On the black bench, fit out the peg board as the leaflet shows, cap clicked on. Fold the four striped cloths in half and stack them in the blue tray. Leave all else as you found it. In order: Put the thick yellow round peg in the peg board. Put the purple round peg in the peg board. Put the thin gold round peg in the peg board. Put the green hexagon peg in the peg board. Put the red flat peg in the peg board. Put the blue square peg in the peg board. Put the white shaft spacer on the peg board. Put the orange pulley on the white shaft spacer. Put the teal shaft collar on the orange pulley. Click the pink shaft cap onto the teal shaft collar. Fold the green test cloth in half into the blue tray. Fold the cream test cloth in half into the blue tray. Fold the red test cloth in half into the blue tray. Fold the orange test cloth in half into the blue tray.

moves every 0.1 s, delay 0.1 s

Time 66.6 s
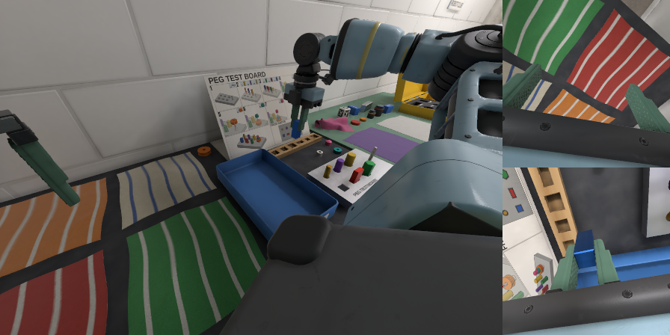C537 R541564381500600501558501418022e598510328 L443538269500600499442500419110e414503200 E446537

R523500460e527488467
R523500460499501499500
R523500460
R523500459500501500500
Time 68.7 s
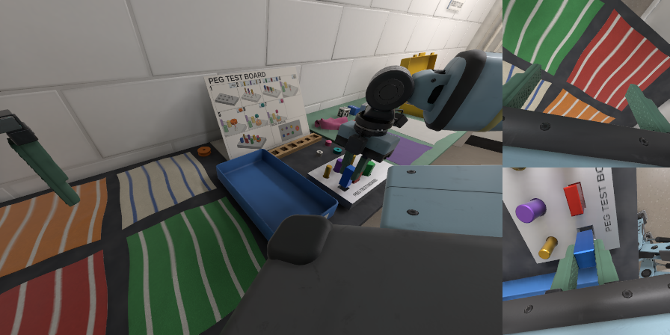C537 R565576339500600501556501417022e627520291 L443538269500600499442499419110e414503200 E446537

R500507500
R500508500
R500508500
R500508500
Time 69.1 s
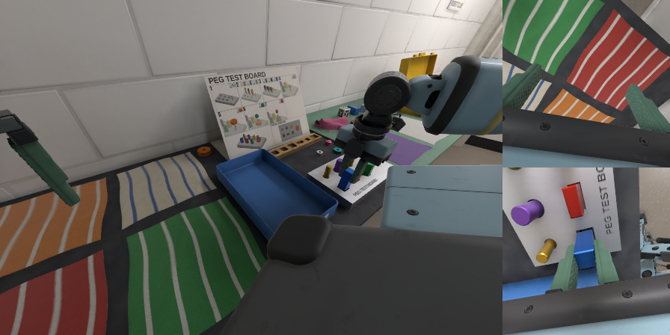C537 R565579339500600501556501417022e627520291 L443538269500600499442499419110e414503200 E446537

R500508500
R500507500
R500507500500501500500
R500506500
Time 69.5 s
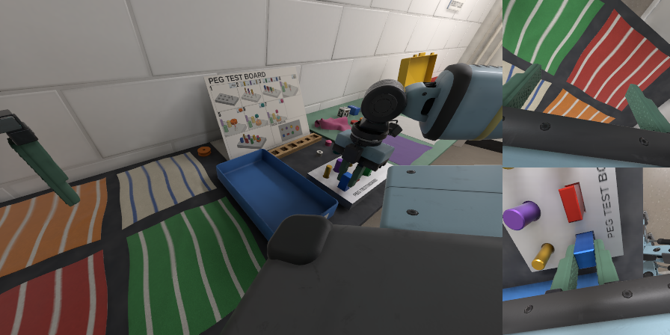C537 R565583339500600501556501417022e627520291 L443538269500600499442499419110e414503200 E446537

hold
R500501500
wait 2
R500501500500500500519
hold
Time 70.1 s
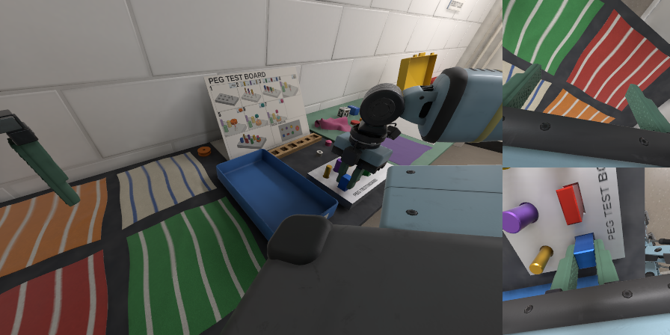C537 R565584339500600501556501417024e627520292 L443538269500600499442499419110e414503200 E446537

hold
hold
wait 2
R500497500
R500492500
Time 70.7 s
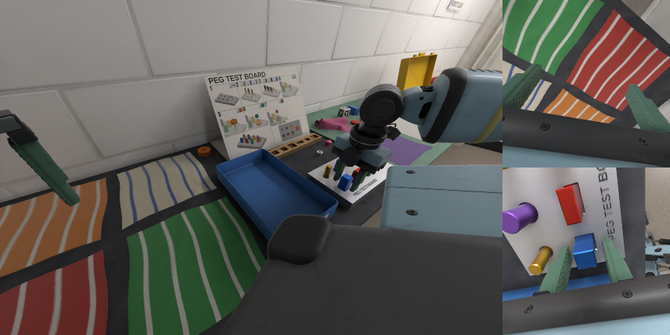C537 R565584339500600501556501417041e627520291 L443538269500600499442499419110e414503200 E446537

R500485500
R500479501e500500499
R500476502
R500476506
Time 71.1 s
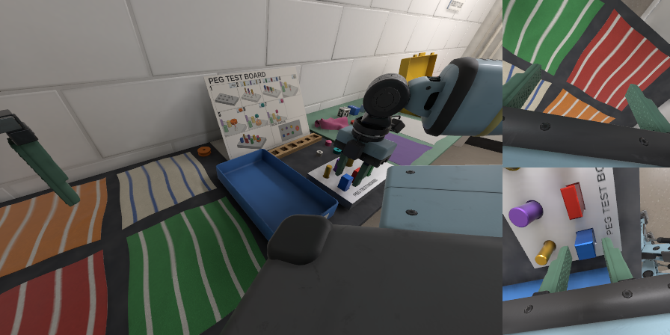C537 R565576339500600501556501417041e627520291 L443537269500600499442499419110e414503200 E446537

R501482516
R501489528
R501495537
R501499542500499500500
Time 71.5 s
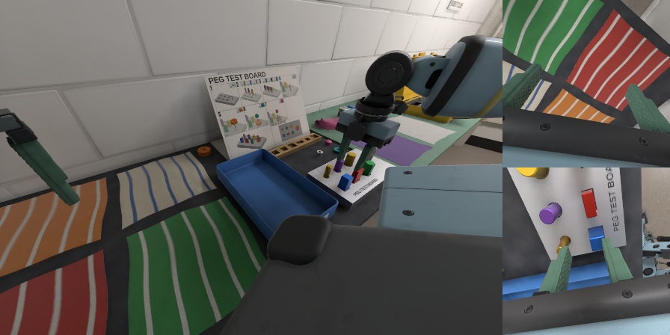C537 R565569348500600501555501417041e624519298 L443537269500600499442499419110e414503200 E446537

R501500544
R501500544500500500500
R501500544e486509531
R501500544e485511531
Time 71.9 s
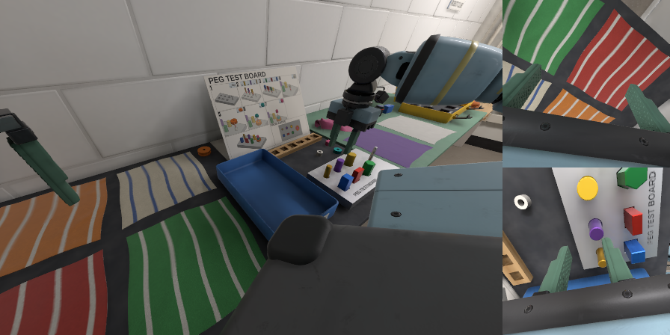C537 R565569366500600500556500417041e618521311 L443537269500600499442499419110e414503200 E446537

R502500543e484511529
R502500541
R501505535
R501510527500499500500
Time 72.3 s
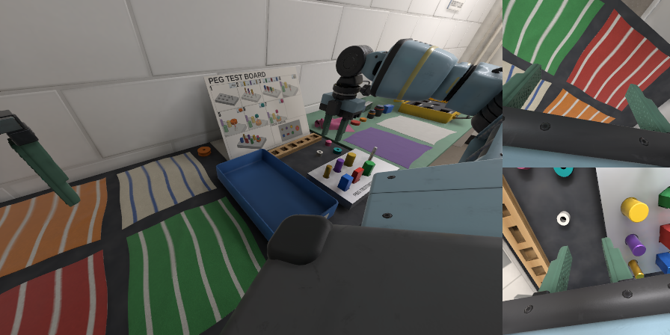C537 R566570384499600500556500417041e611526323 L443538269500600499442499419110e414503200 E446537

R500515517
R500518510
R500520504
R500522501
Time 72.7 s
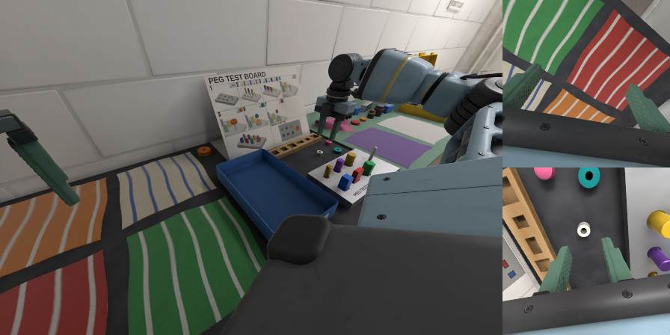C537 R566577391499600499557500418041e609528326 L443537269500600499442499419110e414503200 E446537

R500521500
R500520500
R500515500
R500510500
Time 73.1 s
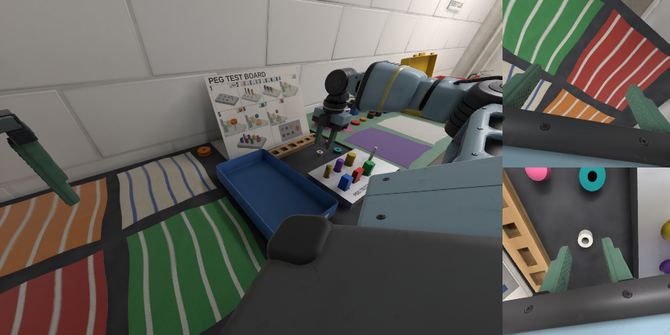C537 R566586391500600500557500418041e609529326 L443537269500600499442499419110e414503200 E446537

R500505500
hold
hold
hold
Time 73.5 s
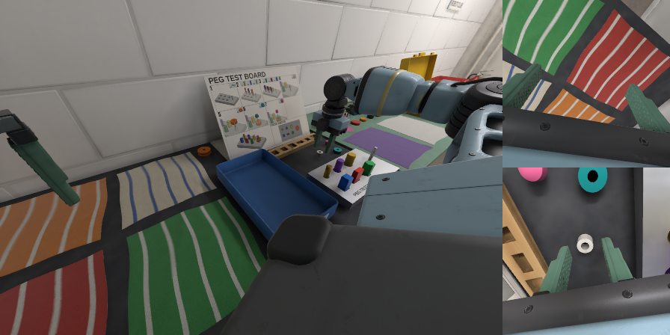C537 R566588391500600500557500418041e609529326 L443538269500600499442499419110e414503200 E446537

R500503500
R500506500
R499509500
R499511500
R499511500
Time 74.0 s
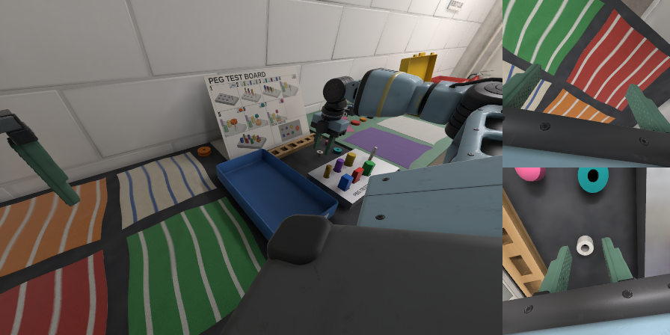C537 R566591391500600500557500418041e609529326 L443538269500600499442499419110e414503200 E446537

R499508500
hold
R500501500
hold
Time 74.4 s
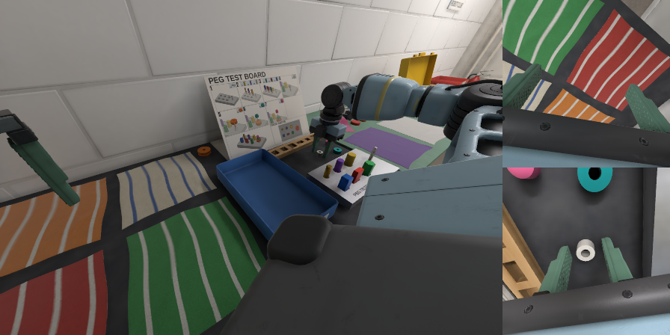C537 R565593391500600500557500418041e609529326 L443538269500600499442499419110e414503200 E446537

hold
R500500500500500500460
hold
hold
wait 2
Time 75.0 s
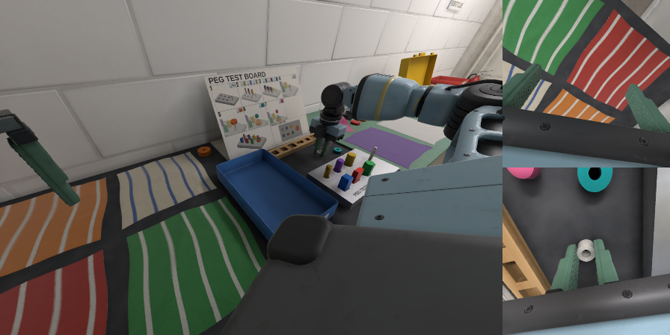C537 R565593391500600500557500418021e609529326 L443538269500600499442499419110e414503200 E446537

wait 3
R500497500
R500492500
R500485500
R500479500
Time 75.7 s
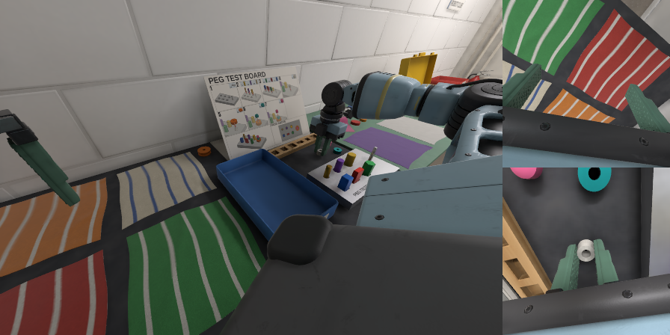C537 R565590391500600500557500418021e609529326 L443538269500600499442499419110e414503200 E446537

R500473500
R500470500
R501469499
R503469498e500500500
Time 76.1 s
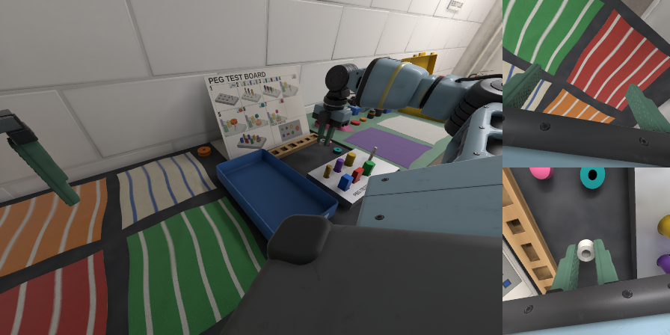C537 R565578391499600500557500418021e609528326 L443538269500600499442499419110e414503200 E446537

R509472494e504498495
R516476490
R525484484
R532492480
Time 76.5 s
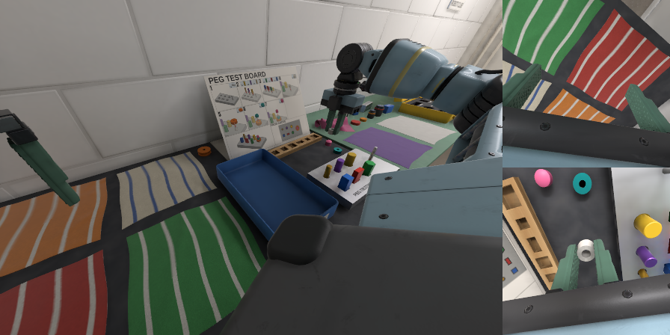C537 R572567386499600500557500418021e612525321 L443537269500600499442499419110e414503200 E446537

R536498478500501500500
R536500478
R535500478
R534500479
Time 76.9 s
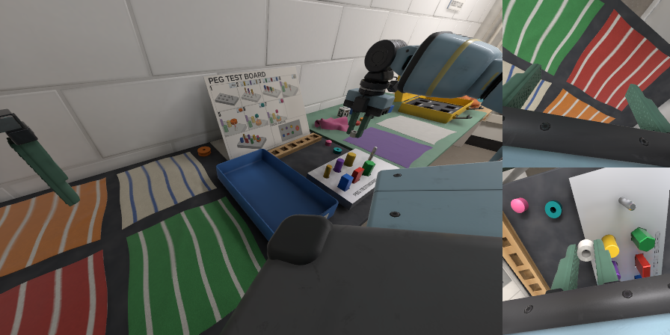C537 R587567377499600500556501417021e620521307 L443537269500600499442500419110e414503200 E446537

R530500482501500499500
R524501485
R516504490500500500500
R510507494
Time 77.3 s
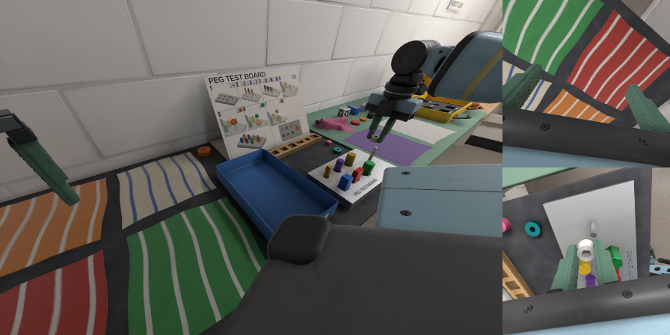C537 R598568371500600501556501417021e625521297 L443537269500600499442500419110e414503200 E446537

R505508498
R501507499
R500504500
hold
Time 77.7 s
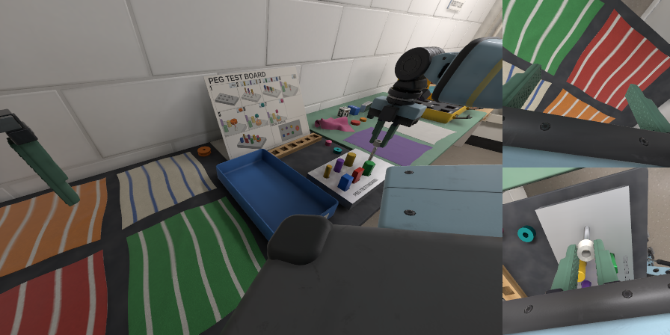C537 R599570370500600501556501417021e625521296 L443537269500600499442499419110e414503200 E446537

R500500500
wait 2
R500502500
R501503500
R501504500
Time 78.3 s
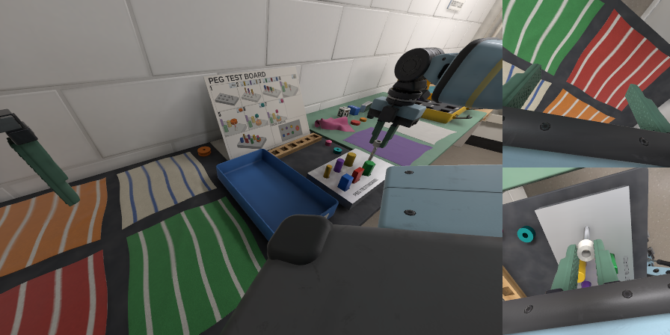C537 R599571370500600501556501417021e625521296 L443537269500600499442499419110e414503200 E446537

R500504500
R500504500
R500504500
R500505500
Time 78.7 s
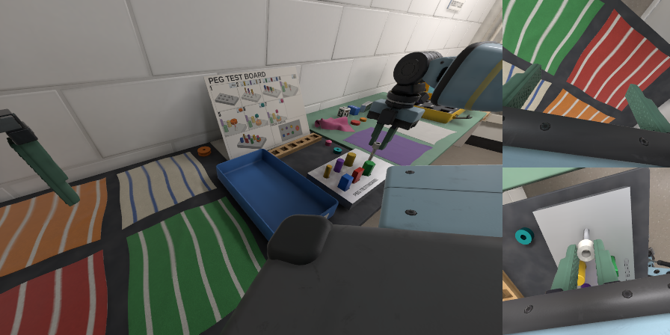C537 R600572370500600501556501417021e626522296 L443537269500600499442499419110e414503200 E446537

R500504500
hold
hold
hold
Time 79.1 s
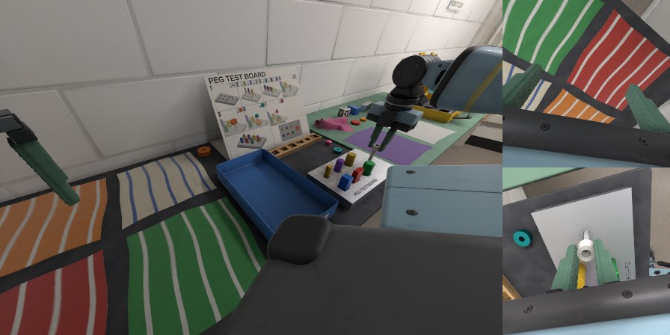C537 R600574370500600501556501417021e626522296 L443537269500600499442499419110e414503200 E446537

R500503500
R500506500
R500509500
R500510500
R500511500
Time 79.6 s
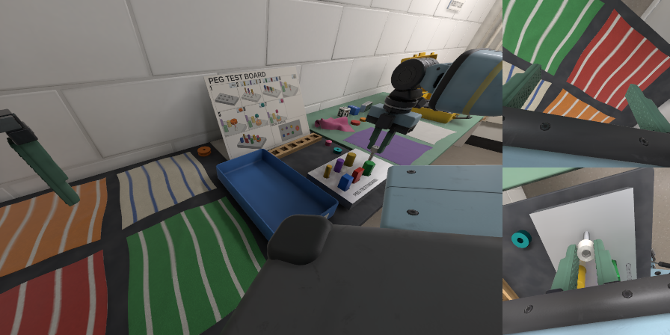C537 R600577370500600501556501417021e626523296 L443537269500600499442499419110e414503200 E446537

R500511500
R500511500
R500511500
R500511500
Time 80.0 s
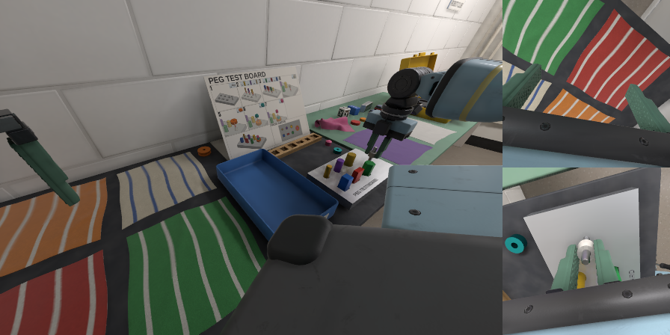C537 R600581370500600501556501417021e626524296 L443537269500600499442499419110e414503200 E446537

R500510500
R500509500
R500507500
R500504500
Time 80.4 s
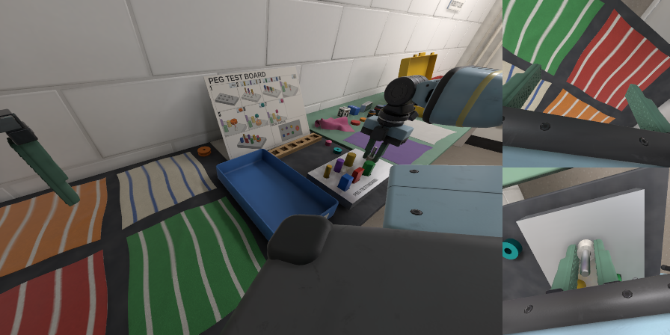C537 R599586370500600501556501417021e626525296 L443537269500600499442499419110e414503200 E446537

hold
hold
R500500500500500500540
R500500500500500500540
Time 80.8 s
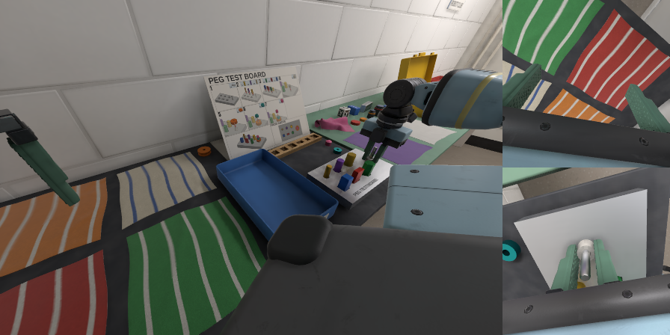C537 R599586370500600501556501417021e626525296 L443537269500600499442499419110e414503200 E446537

R500500500500500500538
hold
hold
hold
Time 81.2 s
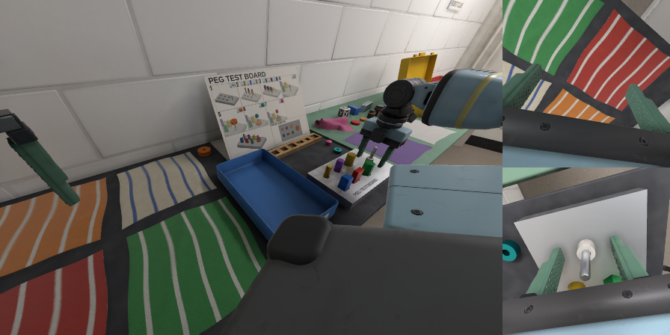C537 R599586370500600501556501417061e626525296 L443537269500600499442499419110e414503200 E446537

hold
hold
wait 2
R500496500
R500491500
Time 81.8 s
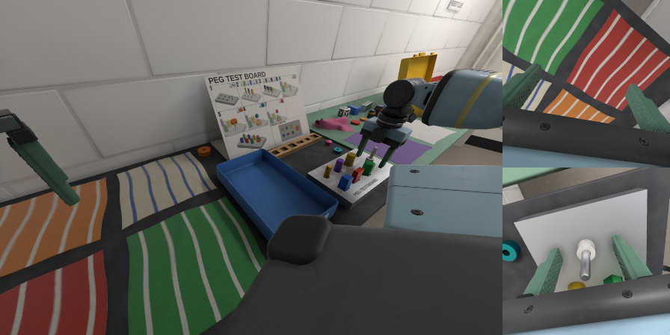C537 R599586370500600501556501417066e626525296 L443537269500600499442499419110e414503200 E446537

R500484500
R500478500e500498499
R500474500
R500473500
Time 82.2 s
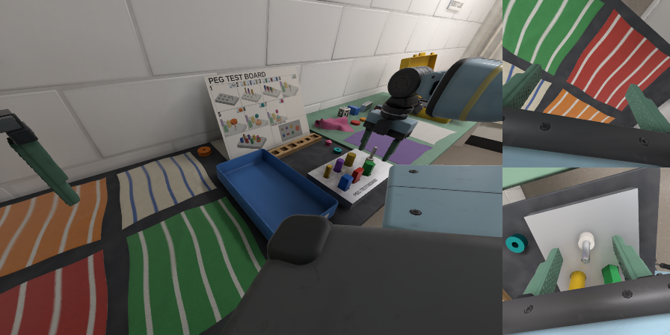C537 R599577370500600501556501417066e626524296 L443538269500600499442499419110e414503200 E446537

R498472500
R496473499
R492478500500503501500
R488485500500507502500
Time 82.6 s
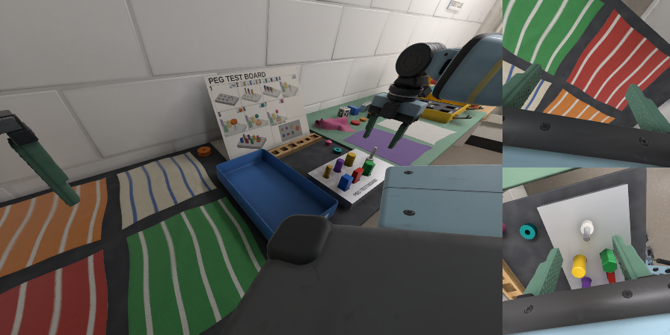C537 R598566370499600501555501416066e625520297 L443538269500600499442499419110e414503200 E446537

R482491500500512503500
R477494499500515504500
R473496499500516504500
R472497499501516504500
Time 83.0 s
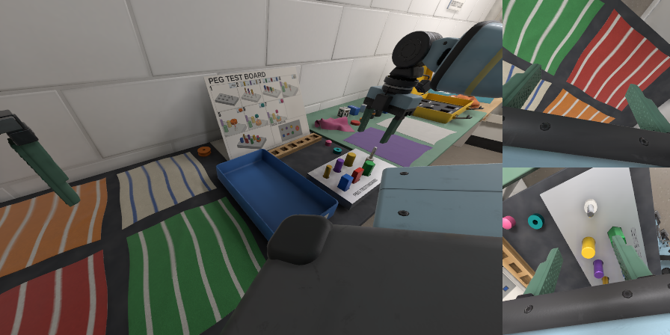C537 R588563370495600502536504407066e624519298 L443538269500600499442499419110e414503200 E446537

R471498500501516505500
R471498500500516505500
R471499500500516505500
R471498500501516504500
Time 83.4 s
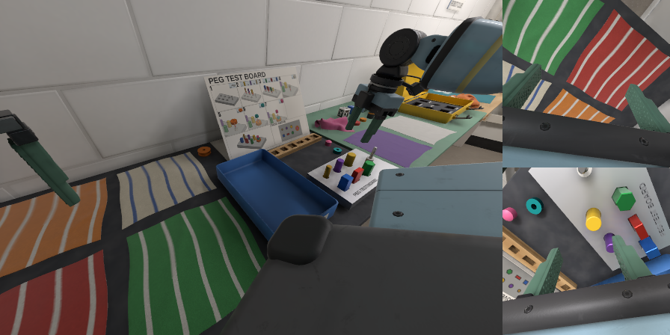C537 R576562369489599505513506401066e622517301 L443538269500600499442499419110e414503200 E446537

R471498499501516504500e497500507
R471498499500517505500
R471498500500517505500
R472498500501516505500
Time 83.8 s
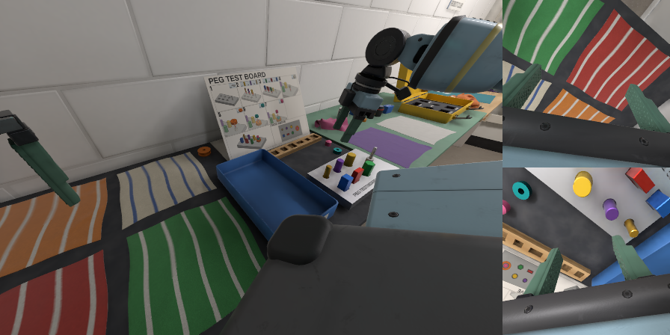C537 R563561369485598509487507401066e620516304 L443538269500600499442499419110e414503200 E446537

R471498500501516505500
R471498500501516505500
R471498500500516505500
R472498500500516505500
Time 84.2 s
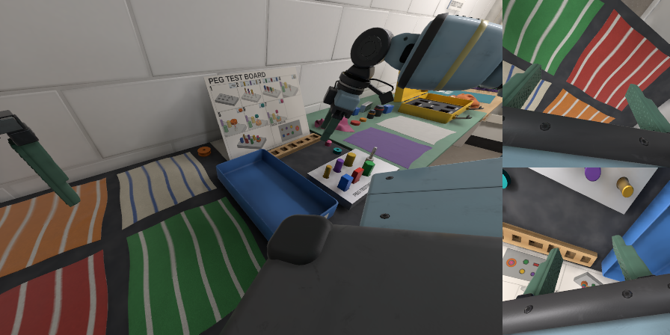C537 R551560369481597514463506407066e617514308 L443538269500600499442499419110e414503200 E446537

R472499500501516504500
R472500500501516504500
R472500501501517505500
R472500501500517505500
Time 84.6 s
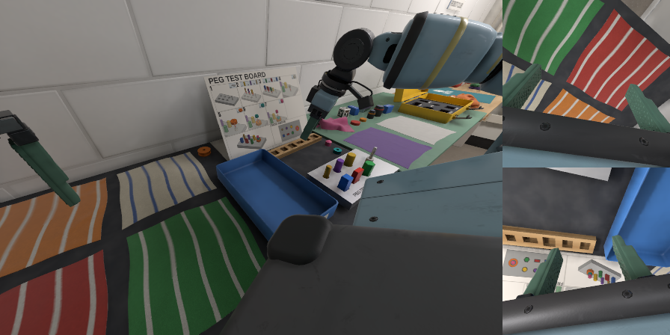C537 R539560369479596520441504419066e613512312 L443538269500600499442499419110e414503200 E446537

R472500501500516505500
R471500501501516505500
R470501501502516504500
R469502501503516502500
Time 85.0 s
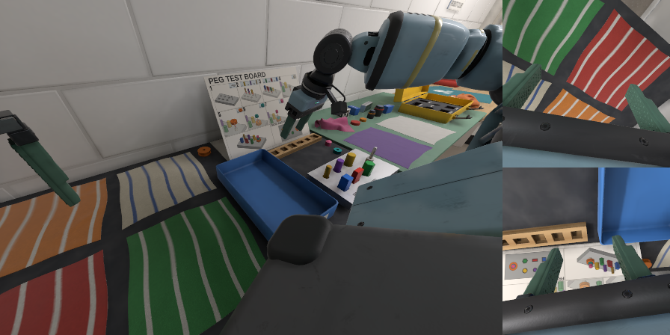C537 R527560370479594527423501436066e607510319 L443538269500600499442499419110e414503200 E446537

R467503502504516502500
R466503502504516501500
R466503502504516501500
R466504502504517501500
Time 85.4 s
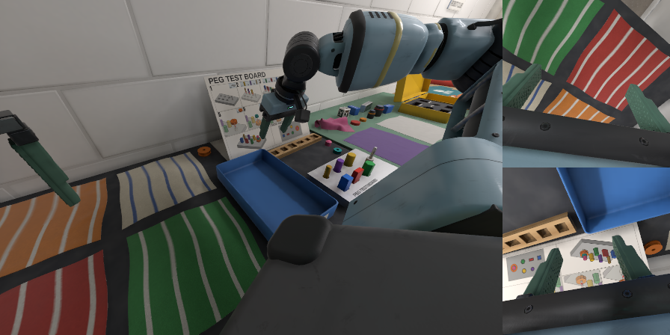C537 R512561370486592536410503457066e594505327 L443538269500600499442499419110e414503200 E446537

R466504502504516501500
R465505502505516501500
R466506501505516502500
R466506501504516502500
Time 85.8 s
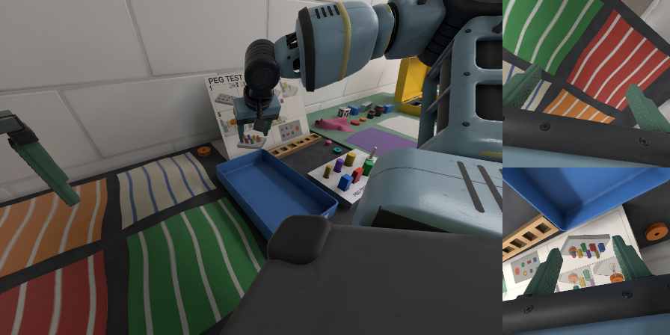C537 R498564371495589545402504481066e573494330 L443538269500600499442499419110e414503200 E446537

R467506502504516501500e451492506
R466506502504516501500e454503511
R466507502504516501500e455509512
R467506501505516501500e455511510
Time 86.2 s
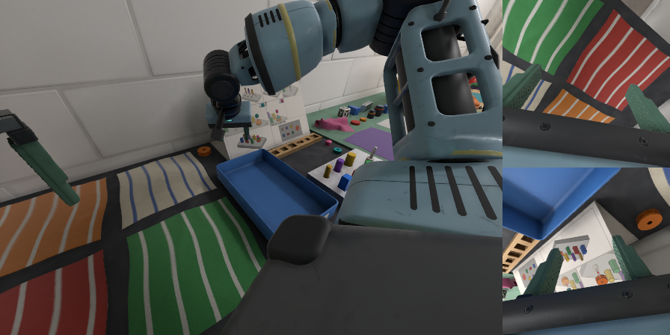C537 R484566372506586550400503505066e552493334 L443537269500600499442499419110e414503200 E446537

R467507501505516501500e456514509
R468507501504516501500e457516507
R472507503504514501500e462517505
R476507505503512501500e468517504
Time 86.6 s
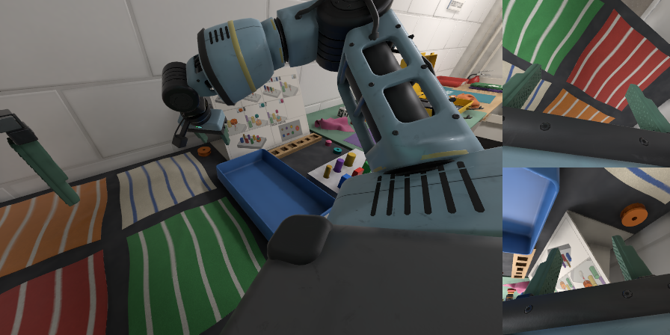C537 R471569373517583553404502529066e534499337 L443538269500600499442499419110e414503200 E446537

R481507506502509501500e475517504
R484507508502506501500e482518505
R486509510e487520507
R488509512e490519507
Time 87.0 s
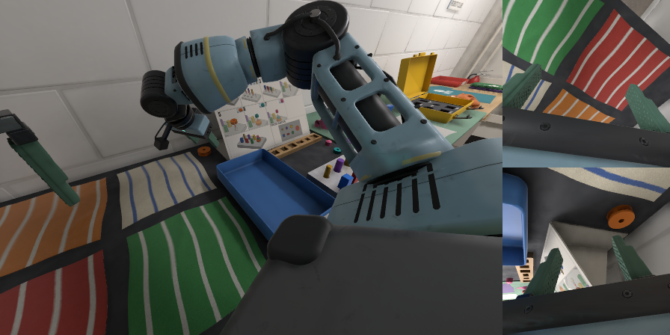C537 R463572376522582553408500539066e525507339 L443537269500600499442499419110e414503200 E446537

R490510514e492519507
R490510515e493519506
R491511516e491521506
R491510516e492520505
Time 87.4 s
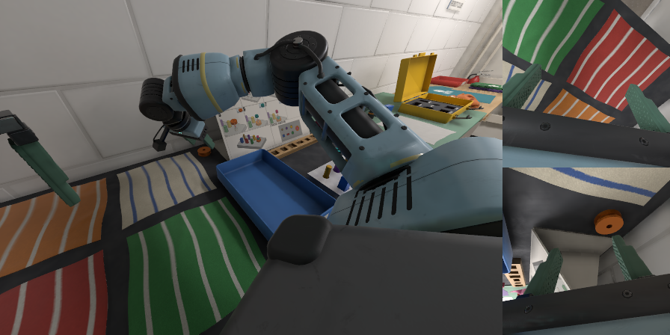C537 R459576383522582553408500538066e521516342 L443538269500600499442499419110e414503200 E446537

R492510515e492519504
R492509514e492518503
R493508512e493516502
R495505508e495510501
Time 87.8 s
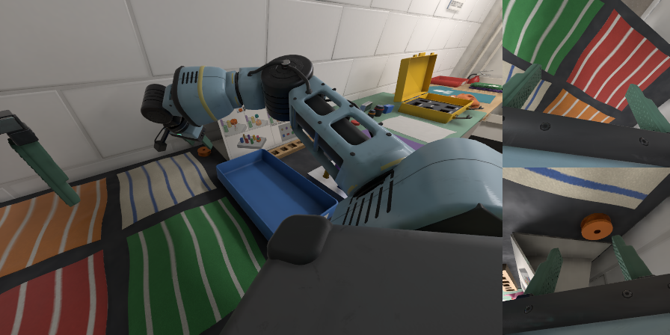C537 R456580389522582553408500538066e517524343 L443538269500600499442499419110e414503200 E446537

R498503504
hold
hold
hold
R499503502
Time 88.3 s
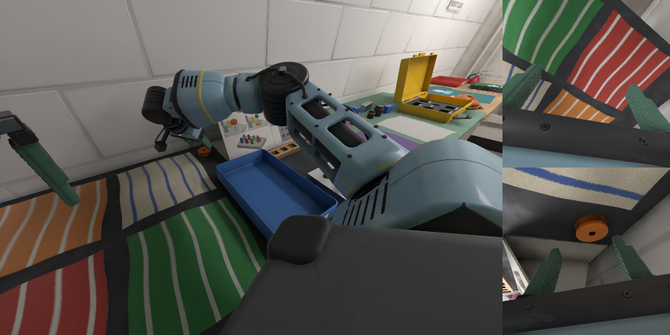C537 R455581390522582553408500538066e517525343 L443538269500600499442499419110e414503200 E446537

R498505504
R498509506
R498511507
R499512508
